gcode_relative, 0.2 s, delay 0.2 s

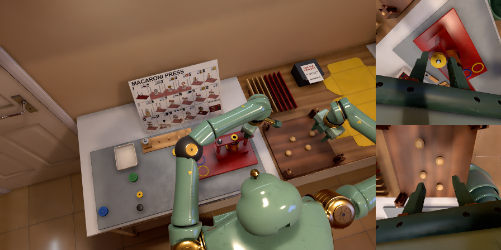R 385 -408 182, 0 0 -100, -97 -23 0, 50. L 462 -120 217, -1 0 -100, -65 76 1, 37. Base. Camera 75 193 1240, 43 -6 -90, -26 -96 -5

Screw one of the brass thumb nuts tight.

T2 G91 G1 X-0.1 Y0.5 Z-0.4 A0.0 B-0.1 C23.1 S37.0
